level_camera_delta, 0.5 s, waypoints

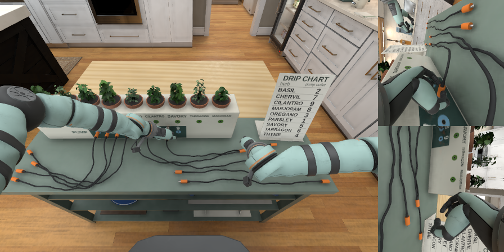R 236 513 329, 57 77 29, -45 0 89, 8, tips 15 25 91, 15 54 92, 5 37 62. L -96 590 436, -1 89 46, -100 0 0, 3, tips 15 -29 90, 16 -50 92, 6 -38 52. Base. Head 0 45. Camera 1411, 0 76 65, 100 0 0

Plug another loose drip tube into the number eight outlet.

R500500500500500500501t500501499m500500500 L501500499500500500497t500493497i501508496m500500501 B500500500
